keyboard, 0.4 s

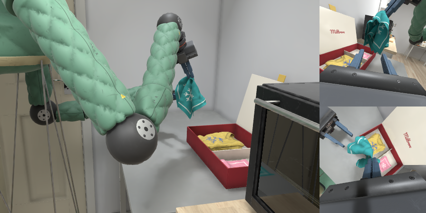R 119 168 1090, 41 86 29, 91 -39 -14, 2. L 76 294 1207, 55 -2 -83, -83 0 -55, 50. Base. Camera 506, 0 26 97, 100 -1 0

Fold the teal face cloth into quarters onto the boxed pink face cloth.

R> a23 r2 w10 i2 e1 l1 L> a22 f11 w7 k1 q2 l1
